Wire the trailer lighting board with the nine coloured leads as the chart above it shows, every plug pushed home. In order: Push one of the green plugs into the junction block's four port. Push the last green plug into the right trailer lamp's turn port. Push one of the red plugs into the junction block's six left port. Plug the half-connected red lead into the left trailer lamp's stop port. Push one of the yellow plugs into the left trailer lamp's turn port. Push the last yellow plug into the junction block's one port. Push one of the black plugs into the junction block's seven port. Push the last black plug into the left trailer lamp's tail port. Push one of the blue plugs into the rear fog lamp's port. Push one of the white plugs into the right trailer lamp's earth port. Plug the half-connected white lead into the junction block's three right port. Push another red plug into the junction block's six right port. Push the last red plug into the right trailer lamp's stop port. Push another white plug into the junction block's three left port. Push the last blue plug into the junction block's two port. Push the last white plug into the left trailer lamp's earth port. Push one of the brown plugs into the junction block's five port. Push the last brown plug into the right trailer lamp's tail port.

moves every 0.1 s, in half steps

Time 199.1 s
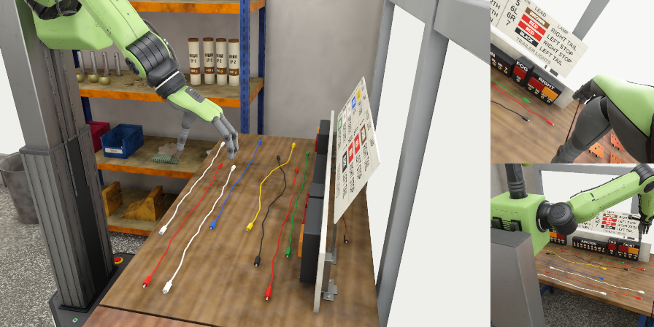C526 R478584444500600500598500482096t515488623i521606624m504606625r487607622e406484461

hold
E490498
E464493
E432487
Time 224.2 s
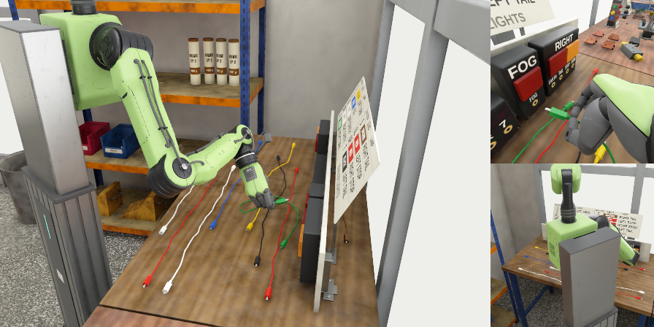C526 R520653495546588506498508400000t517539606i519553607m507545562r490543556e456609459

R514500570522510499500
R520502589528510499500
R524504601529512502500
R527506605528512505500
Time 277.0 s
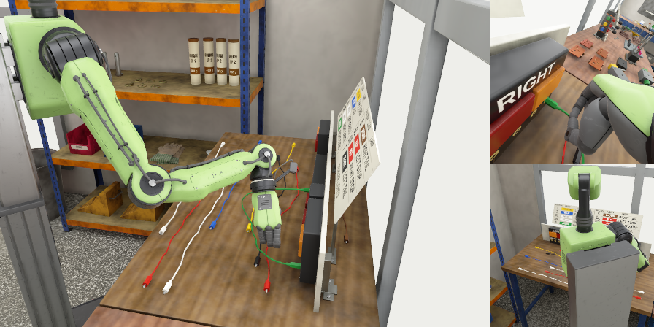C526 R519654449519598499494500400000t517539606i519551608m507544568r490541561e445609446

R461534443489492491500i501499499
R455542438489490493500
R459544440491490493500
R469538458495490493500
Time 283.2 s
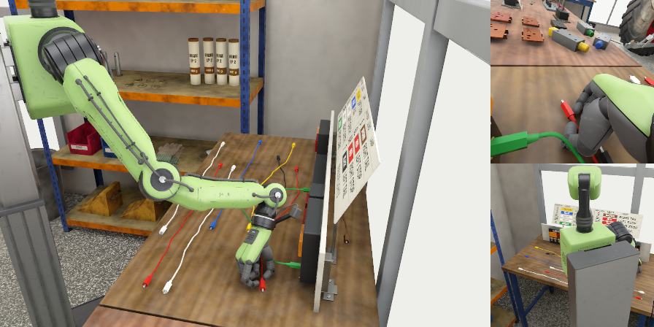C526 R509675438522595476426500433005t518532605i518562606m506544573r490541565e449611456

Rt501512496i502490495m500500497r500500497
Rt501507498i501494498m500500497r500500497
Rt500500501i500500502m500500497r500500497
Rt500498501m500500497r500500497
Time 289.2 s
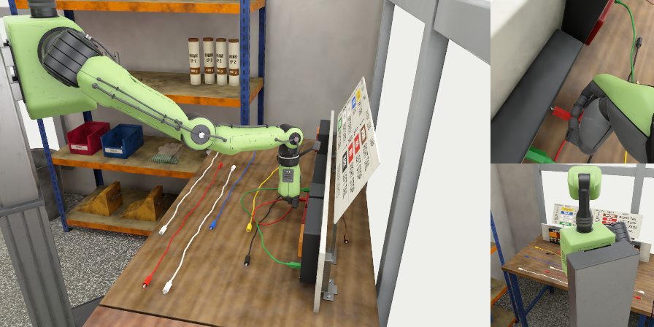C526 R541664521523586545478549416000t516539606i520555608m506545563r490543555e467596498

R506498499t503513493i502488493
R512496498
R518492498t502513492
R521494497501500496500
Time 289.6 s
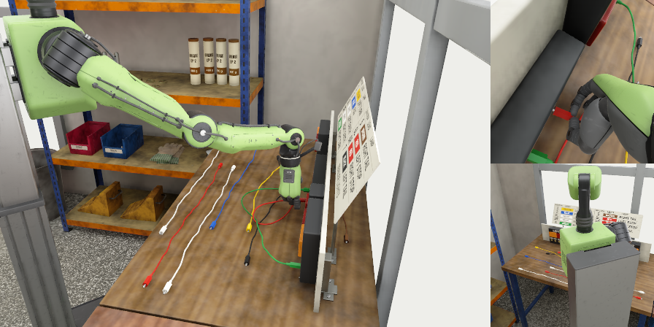C526 R542664521523587545477549416000t515541606i521555609m506545563r490543555e468594498

R523494495
R525492495502502496500
R529490494
hold
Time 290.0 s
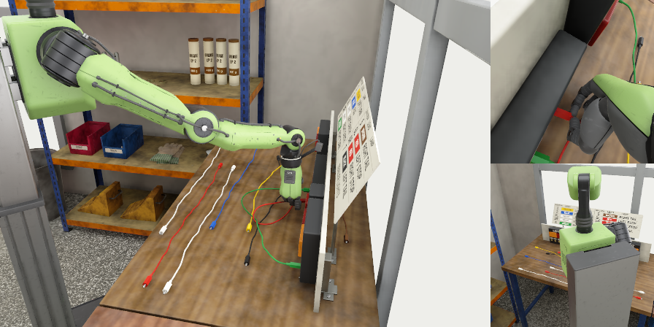C526 R542665520523586545477550416000t515541606i521555609m506545563r490543555e469592499

hold
hold
R531484494503500494500
R535480494
R537480495
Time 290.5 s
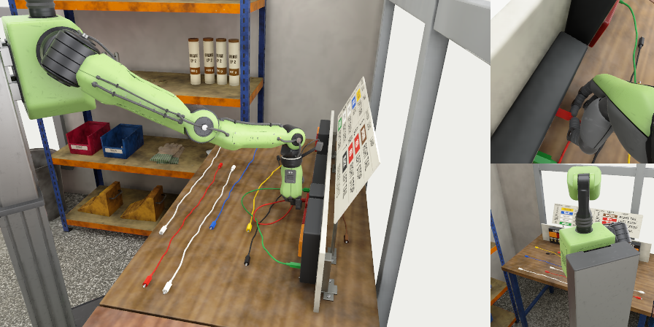C526 R543664521524586545477550417000t515541606i521556609m506545563r490543555e470591499

Ri501486491
hold
hold
R513496496500498498500
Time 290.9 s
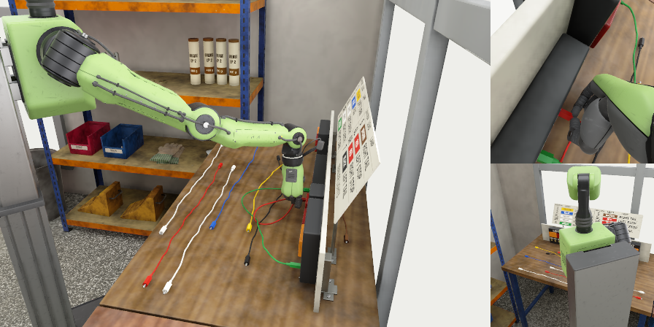C526 R544663521524586545477550417000t514541606i518556609m506545563r490543555e471590499

R502502498500498500500r500500501
R498504500t504508495i502490494m500500503r500499503
R496502499t504500498i501499497m500499506r500499505
Rt503494500i500504499m500498507r500497507
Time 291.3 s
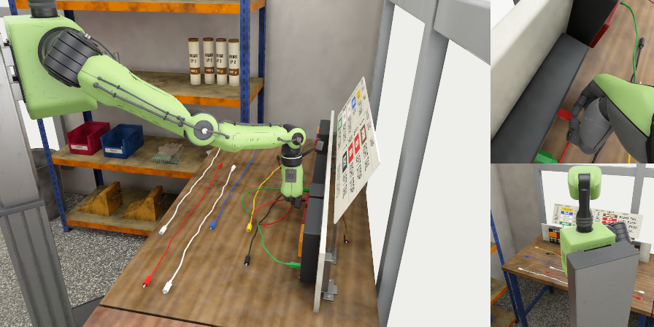C526 R543664521524586545478550416000t516539606i519555608m506544565r490542558e469593498

Rt502494500i499506499m500499508r500498507
R500500500t501494501i499506501m500500506r500499506
Rt500498501i499502501
R498498502500498502500t500497500i500502500
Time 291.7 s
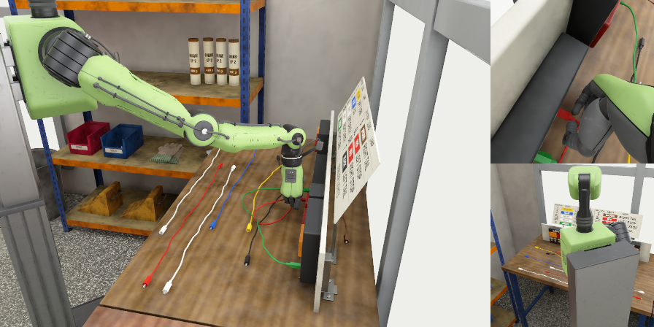C526 R543664521523586545478550416004t518533606i518561608m506543573r490540566e469593498

R494486503499496506500
R489472509497494512500
R481460522498486516500
R475454535500480518500
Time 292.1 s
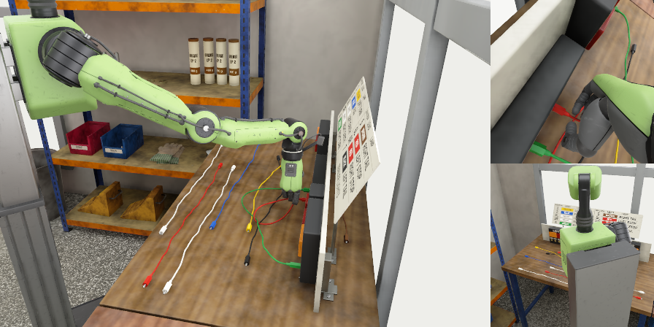C526 R540659523514588545479547414007t518531606i518562608m506543574r490540566e470591500

R474458549502472512500
R479470554505468507500
R487486539506472501500
R495494522504480499500
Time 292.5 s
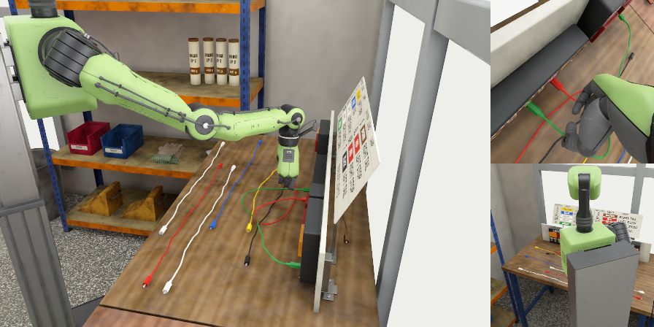C526 R536652532500588548494548413007t518531606i518562608m506543574r490540566e468591503

R499500510
hold
R500500502500500500500
hold
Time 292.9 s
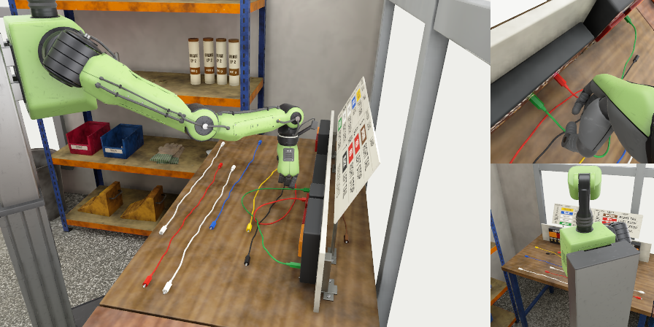C526 R535652534498587549498549413007t518531606i518562608m506543574r490540566e468591504

hold
B500500501
B502500510
B504500526
R501500504 B507500545
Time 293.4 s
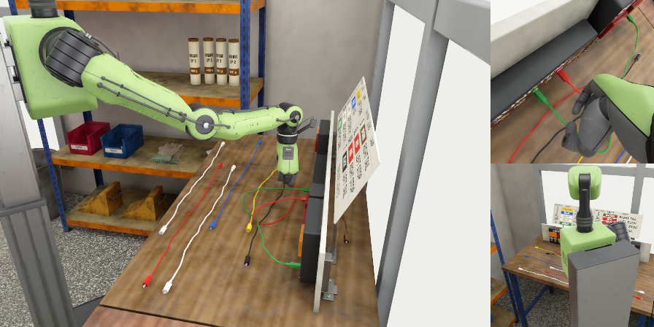C526 R535652539497587549501549413007t518531606i518562608m506543574r490540566e469591508

B510500558
R499500504 B511501565
B511501566
B510501560
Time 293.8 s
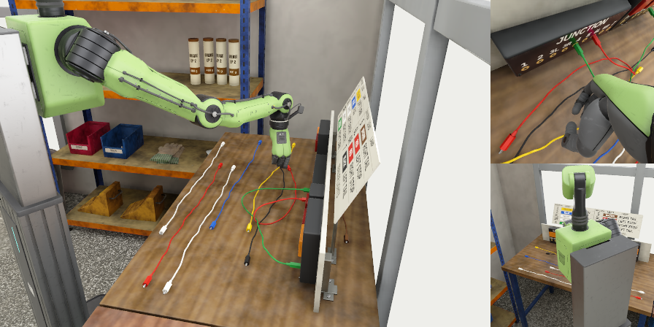C526 R530652573488587548516549414007t518531606i518562608m506543574r490540566e470591529

B508500548
B505500531
B502500513
R502498496
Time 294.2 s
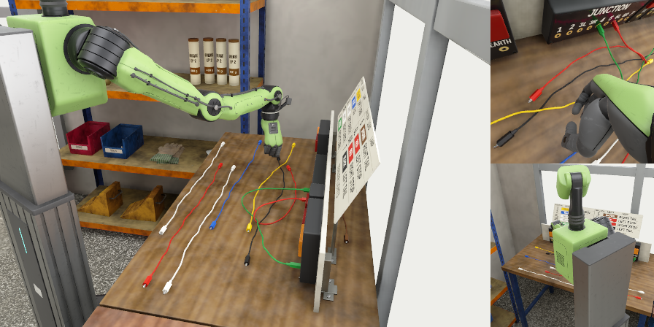C526 R524652591483587546525549417007t518531606i518562608m506543574r490540566e469592541

hold
R500500500
hold
R499500502
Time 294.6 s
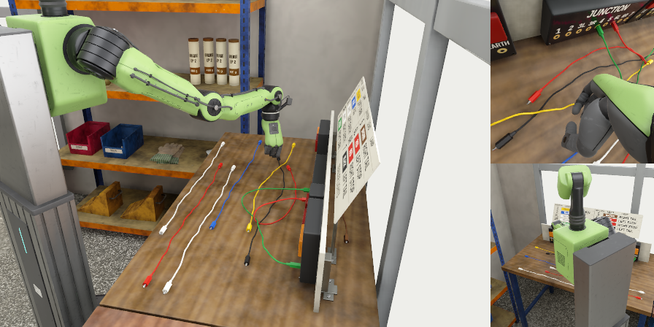C526 R524652590483587546525549416007t518531606i518562608m506543574r490540566e469591541

hold
hold
hold
hold
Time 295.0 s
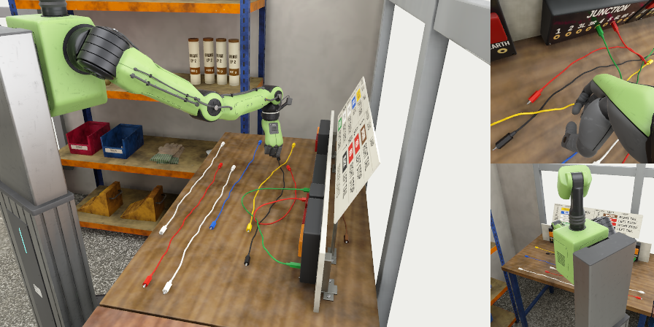C526 R524652590483587546525549417007t518531606i518562608m506543574r490540566e469592541

R502502501501488498500
R504502502504476497500
R512506499505464494500
R521510499507454490500
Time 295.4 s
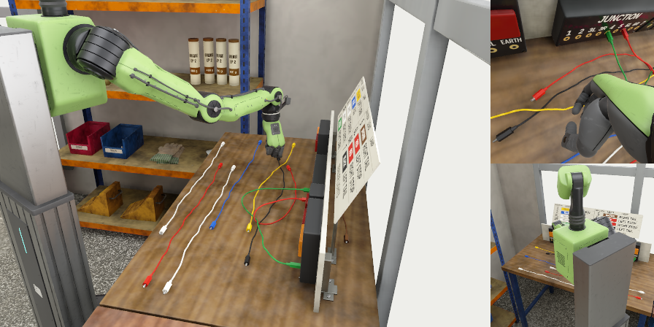C526 R525653590478587545539550423007t518531606i518562608m506543574r490540566e469593539

R529516498508448484500
R535520496508448479500
R537522493507448475500
R538520494506450472500
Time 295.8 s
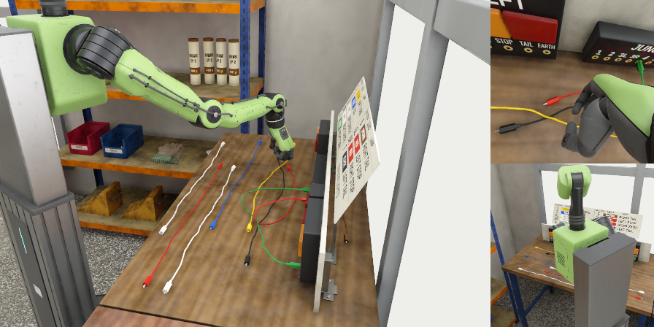C526 R532657589474588540571545446007t518531606i518562608m506543574r490540566e469596535

R537522493504450469500
R535524492502452468500
R530524492501454465500
R527522495501454465500
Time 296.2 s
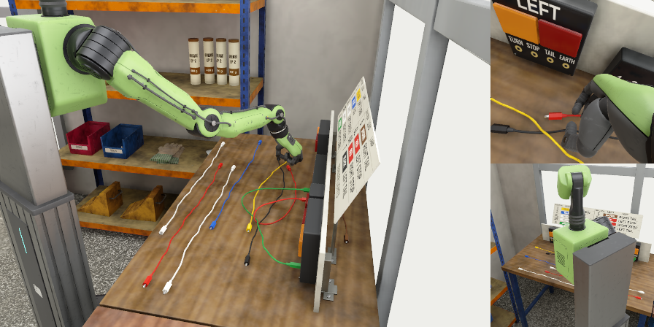C526 R540662587482593533594527477007t518531606i518562608m506543574r490540566e468602529

R520520496499456464500
R514518498498460466500
R509514500499470473500
R504508500498480481500
